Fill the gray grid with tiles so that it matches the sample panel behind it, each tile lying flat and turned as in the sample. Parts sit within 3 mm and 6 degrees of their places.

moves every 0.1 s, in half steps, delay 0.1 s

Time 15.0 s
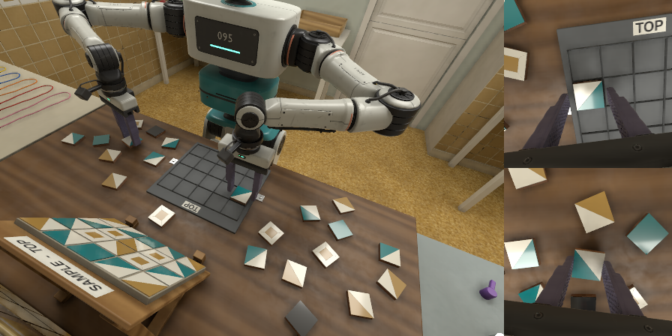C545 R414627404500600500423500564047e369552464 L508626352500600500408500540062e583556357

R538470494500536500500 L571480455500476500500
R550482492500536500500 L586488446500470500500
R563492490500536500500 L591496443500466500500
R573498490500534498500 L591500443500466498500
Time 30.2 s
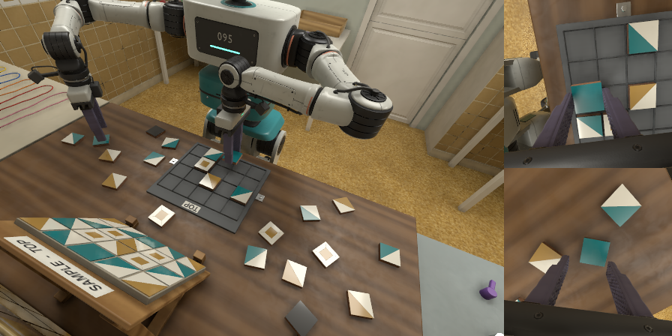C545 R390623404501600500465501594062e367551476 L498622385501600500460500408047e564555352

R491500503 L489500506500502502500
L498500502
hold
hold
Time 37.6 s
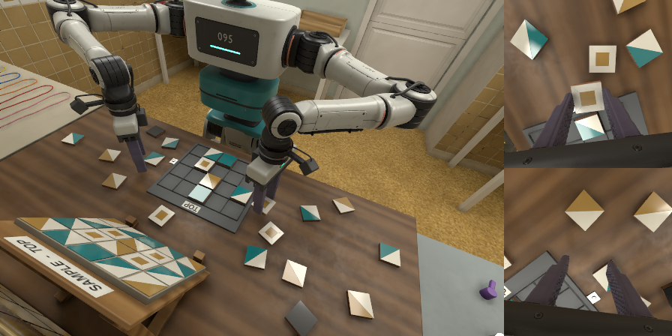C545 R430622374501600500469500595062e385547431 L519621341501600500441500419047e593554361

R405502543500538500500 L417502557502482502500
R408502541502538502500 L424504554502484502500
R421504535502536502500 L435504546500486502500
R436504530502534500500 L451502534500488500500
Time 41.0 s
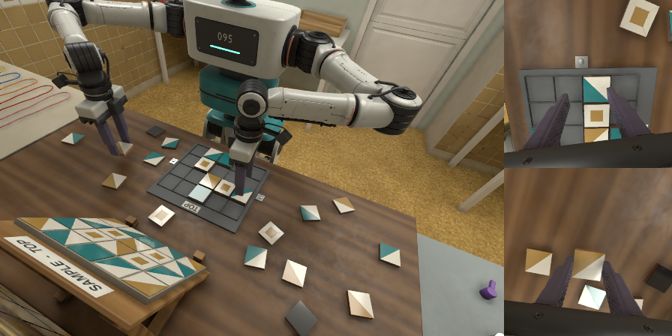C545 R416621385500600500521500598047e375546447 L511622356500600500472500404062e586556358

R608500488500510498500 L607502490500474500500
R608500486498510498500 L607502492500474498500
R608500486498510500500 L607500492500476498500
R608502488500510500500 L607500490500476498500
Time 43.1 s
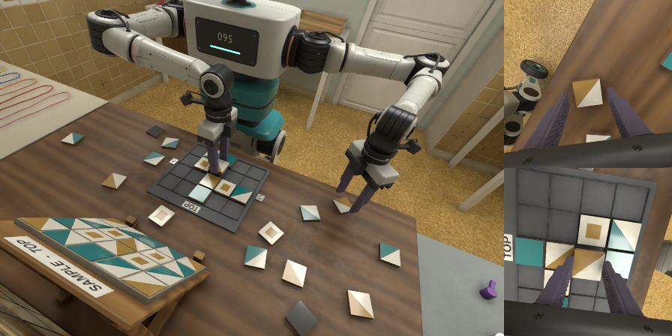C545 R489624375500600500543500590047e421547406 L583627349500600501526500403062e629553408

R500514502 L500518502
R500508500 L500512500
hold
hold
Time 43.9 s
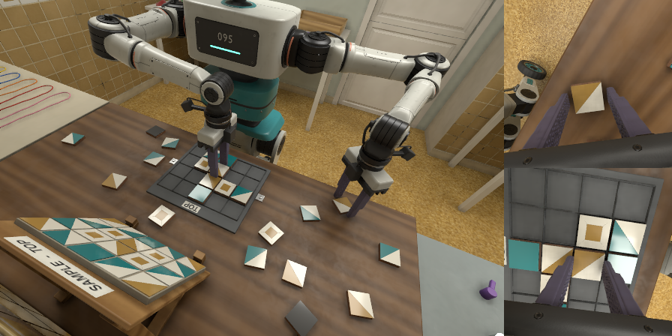C545 R489628375500600500543500590047e421549406 L583631349500600500526500403062e629553408

L500500500500500500460
L500500500500500500490
R500498500 L500496500500500500490
R500488500 L498480500500504500490
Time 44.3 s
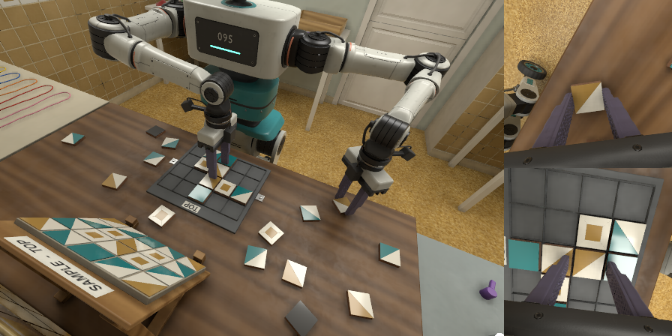C545 R489628375500600500543500590062e421549406 L583631349500600500526500403047e629553408

R494478499500498500500 L496462501500506500500
R476474496500496500500 L483456507500510500500
R455478490500496500500 L465462514502516500500
R430484484500494500500 L445472523502520500500
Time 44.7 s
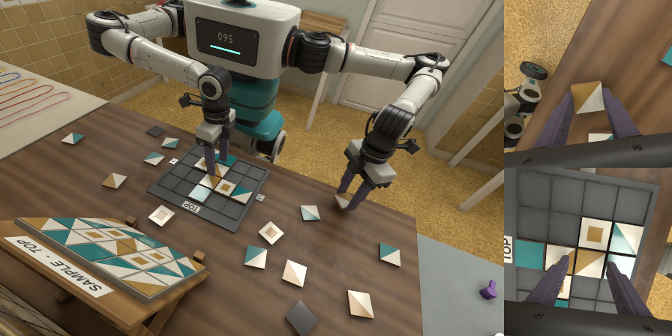C545 R487624375500600499541500591062e419547407 L581625350500600499522499402047e629553408

R410490480502494500500 L428482528500524500500
R398496478502494500500 L413492534500528500500
R394500478500492500500 L402498538502528500500
R394502478500492500500 L398502541502528500500
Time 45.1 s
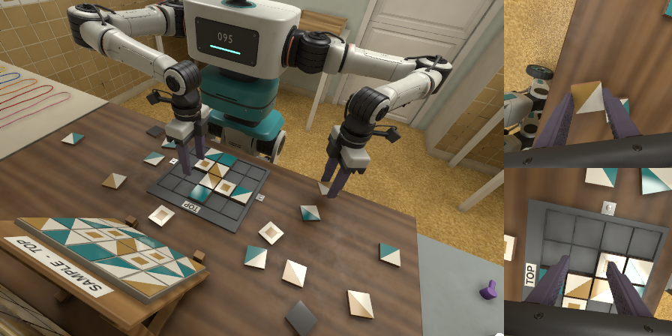C545 R468622371500600500537500593062e406546413 L566620356501600499503499400047e626553401

R396502478500494502500 L398502541500528502500
R396502478500494502500e475500518 L398502541500528502500e448500414
R394502478500492500500 L400502542502528502500
R392502477498492500500 L404502538502528502500
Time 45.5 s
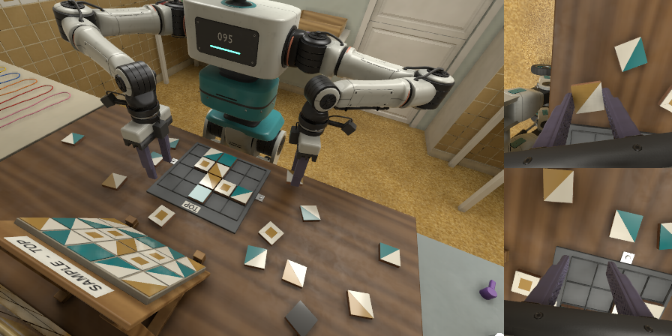C545 R445622367500600500532500595062e394547421 L543621366501600499481500402047e616554382

R396504478500494502500 L408504537502526500500
R412504481500496502500 L426504530500520500500
R430504484500496500500 L444504521500516502500
R453502490 L463502514502510502500
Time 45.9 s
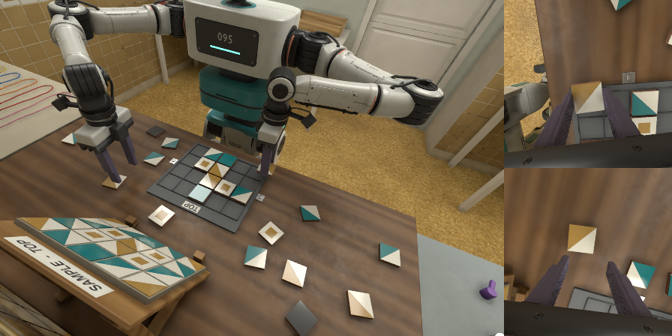C545 R422623362500600500527500596062e387548428 L524622374501600500463500407047e598555364

R472500495500498502500 L478500508502506502500
R486500498 L491500505500504502500
L498500502
hold
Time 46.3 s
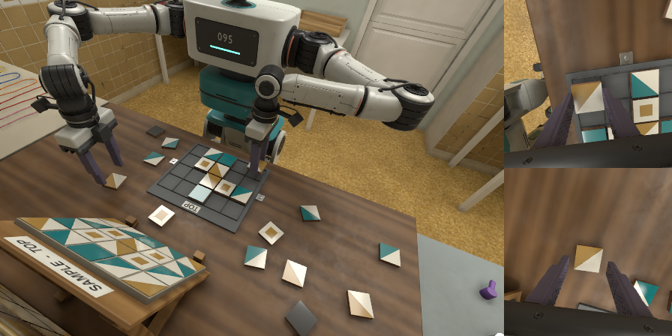C545 R415623361500600500525500597062e386549430 L518622376500600500457500410047e592555361

hold
R502516500 L500516500
R502532500 L500530500
R502534500 L500530500
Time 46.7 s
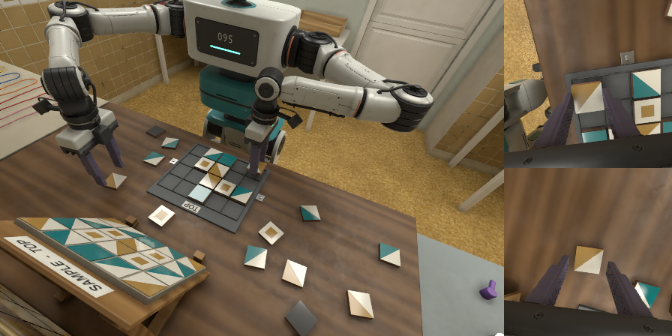C545 R415626361500600500525500597062e386550430 L518624376500600500457500410047e592556361

R500528500 L500524500
R500518502 L500516500
R500512500 L500510500
hold
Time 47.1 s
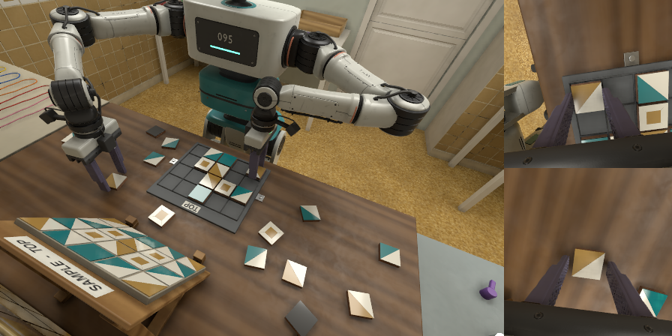C545 R415631361500600500525500597062e386553429 L518629376500600500457500410047e592558361

hold
R500500500500500500460 L500500500500500500515
R500500500500500500460
R500500500500500500460
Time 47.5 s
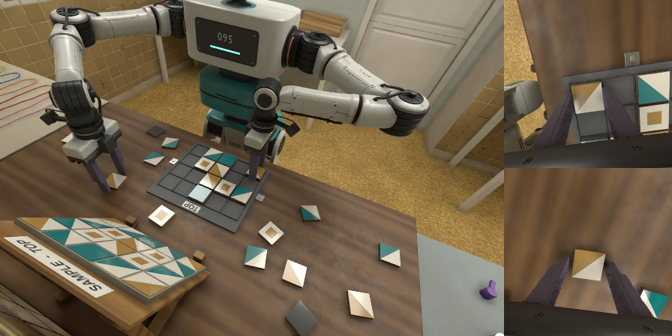C545 R415631361500600500525500597062e386553429 L518629376500600500457500410049e592559361

hold
R500500500500500500460
R500500500500500500490
R500496500500500500490 L500498500
R500478500500502500490 L502486500500496500500
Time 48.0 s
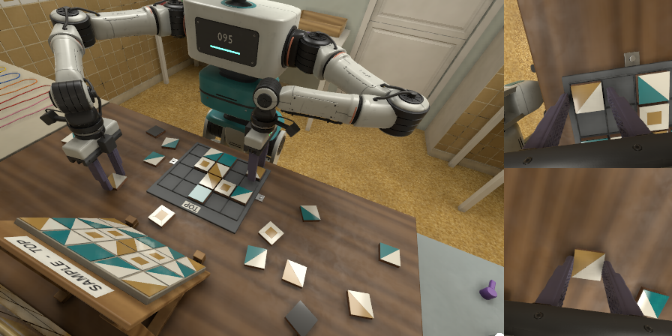C545 R415631361500600500525500597047e386553429 L518629376500600500457500410062e592559361

R504460501 L505474497500492500500
R516456503500504500500 L517470483500490500500
R530460501500506500500 L534474467500486500500
R550472503500508500500 L555482453500478500500
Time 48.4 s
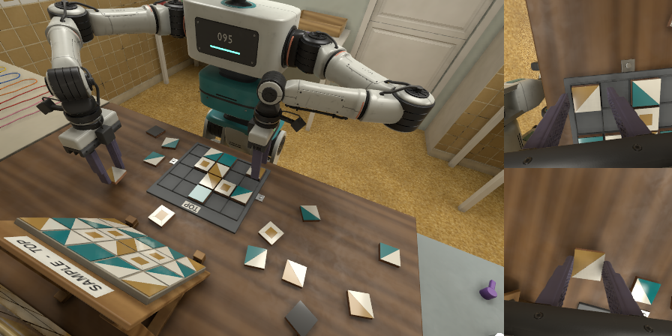C545 R417623361500600500528500596047e386550430 L521624374500600500463500407062e594557362

R566482503500510500500 L569490439500474500500
R584492506500510500500 L575496430500472500500
R594500506500510498500e536492466 L577500428500472500500
R592504506500510498500 L579502428500472498500
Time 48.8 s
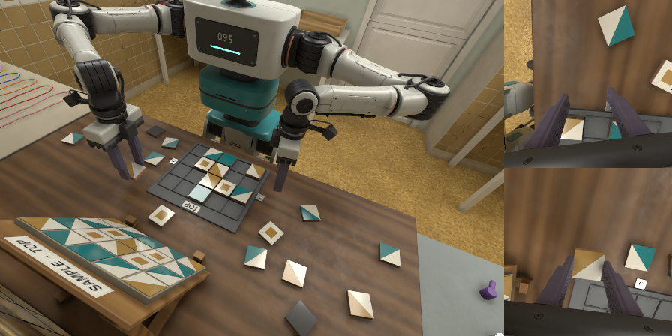C545 R433620362500600500535501594047e390547425 L536622359499600500483500401062e608556373

R582504506500508500500 L579504430500474498500
R566504503500506500500 L569504439498480498500
R550504503500506498500 L555504449498484500500
R534504502500504498500 L536504466498488500500
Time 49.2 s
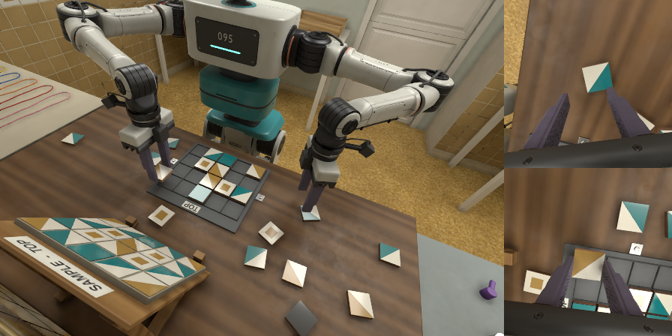C545 R450621362500600500541500591047e399547418 L552623345500600501501501400062e616555382

R520504501500502500500 L519504481498492498500
R508502501500502500500 L510502491
hold
hold
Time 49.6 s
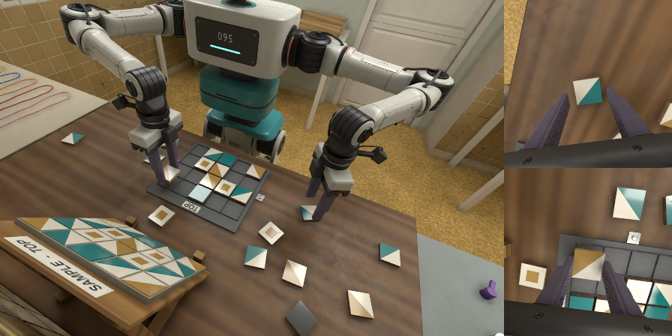C545 R454622363500600500543500590047e401547416 L556623341500600500506500400062e617555384

hold
hold
R500514500 L498516500
R500530500 L498530500
R500532500 L500532500
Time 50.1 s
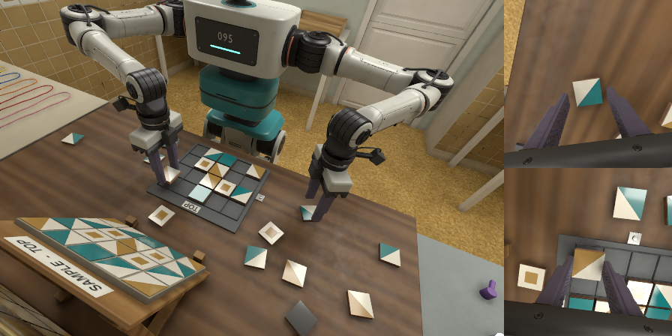C545 R454624363500600500543500590047e401548416 L556626341500600500506500400062e617555384

R500524500 L500526500
R502516500 L500518500
R502510500 L500512500
R500504500 L500506500
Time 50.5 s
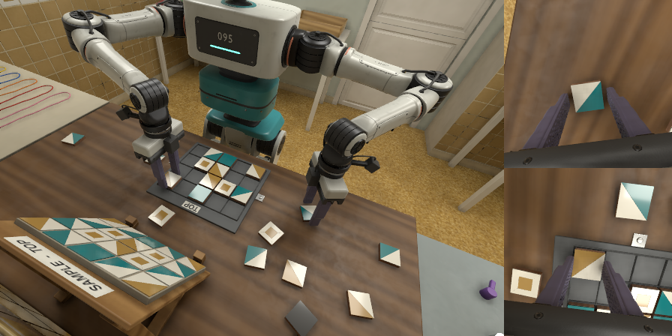C545 R454629363500600500543500590047e401551415 L556631341500600500506500400062e617556383

hold
R500500500500500500515 L500500500500498500460
L500500500500500500460
L500500500500500500460
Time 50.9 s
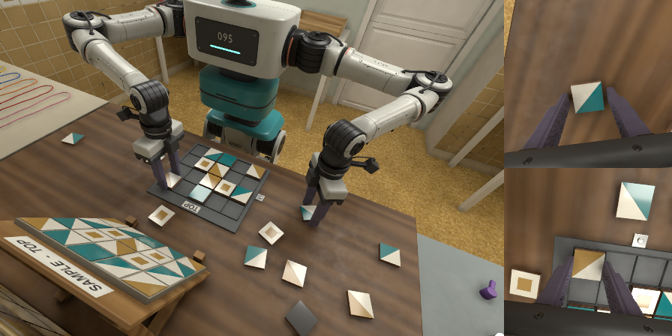C545 R454629363500600500543500590047e401551415 L556631341500600500506500400058e617556383

L500500500500500500460
R500498500 L500496500500500500490
R498486500 L500478500500502500490
R493472503 L496460501500504500490
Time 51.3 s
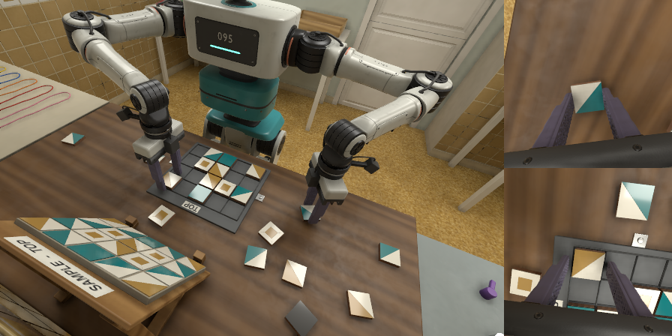C545 R454629363500600500543500590062e402551415 L556631341500600500506500400047e617556383

R478470510500498500500 L481458503500506500500
R458474519500496500500 L464462506500508500500
R434482527500496500500e475492518 L444472509500510500500e474492465
R417488536500496500500e438488556 L427482512500512500500
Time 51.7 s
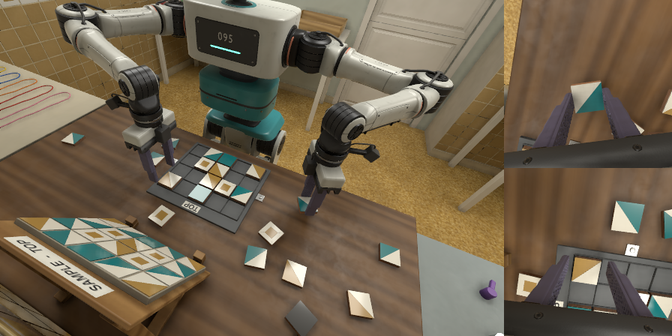C545 R447623366500600500541500591062e397548419 L550622342500600500501500400047e616555381

R405494543500494498500 L411490513500514500500
R401498544500494500500 L398498517500516500500
R401502544502494500500 L395502519500516502500
R401500542502494500500 L395500519502516502500
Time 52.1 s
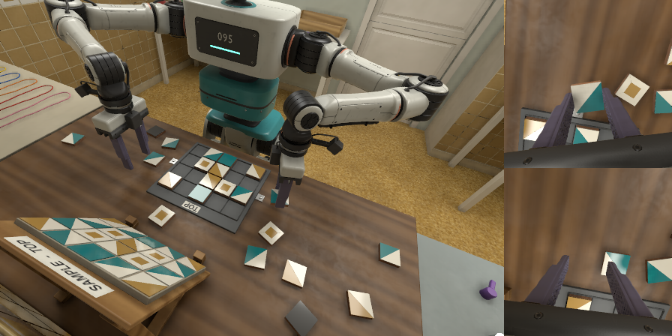C545 R427622376500600499537501593062e383547434 L530620346501600500489500401047e603554369

R403500544500494500500 L396500517502516502500
R403502544500496500500 L394500516500516502500
R401502544502496502500e469502574 L394500516498514502500
R401502544502494502500e476500571 L396502517500514502500
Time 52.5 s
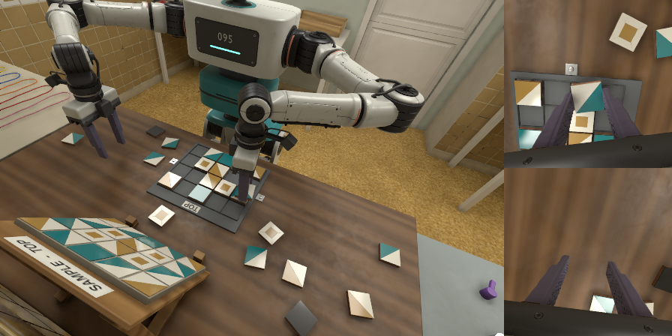C545 R405622386501600499533501594062e373548452 L506620350500600500477500403047e584554357

R403502542502494500500e480504572 L395502519500516502500
R403502542502494500500e485508566 L397502519500516502500
R401502542e490502561 L402502516500514502500
R405504543500496502500 L408504515500514502500
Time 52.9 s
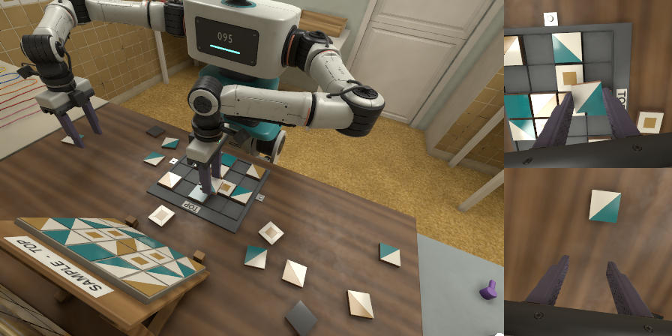C545 R383622396501600500528500596062e368549468 L483621354500600501466501406047e561554351

R419504537500496502500 L423502511498512502500
R432504529502496500500 L441500510498508502500
R454502519 L462502506500506502500
R474500512 L479502503
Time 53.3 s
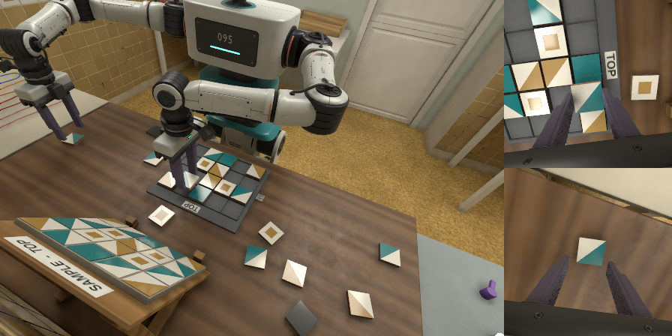C545 R366623403501600500526500597062e367550478 L468622357500600500459500409047e544555352

R489500506500500502500 L492500501500502500500
hold
hold
hold
hold
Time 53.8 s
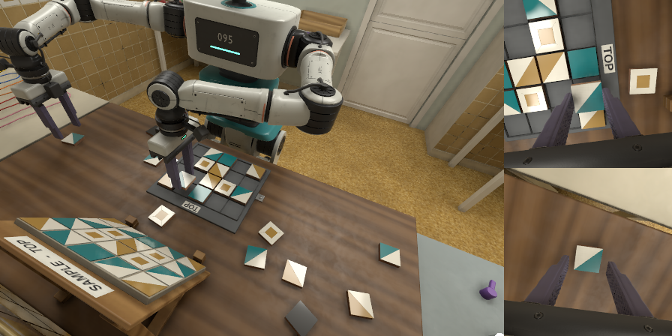C545 R364623405500600500525500597062e367551480 L466622357500600500457500410047e541555352

R500516500 L500516500
R500532500 L500530500
R500534500 L500532500
R502526500 L500524502
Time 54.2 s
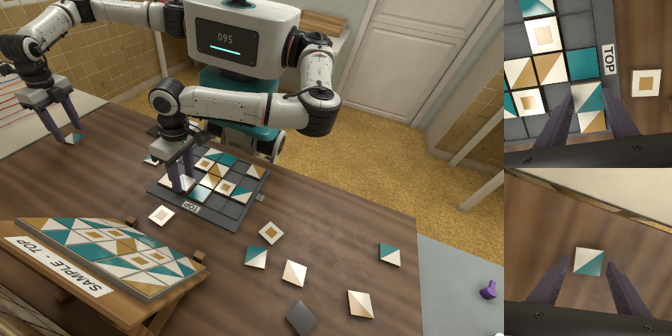C545 R364628404500600500525500597062e367552479 L466626357500600500457500410047e541557352

R502518500 L500516502
R500512500 L500510500
hold
hold
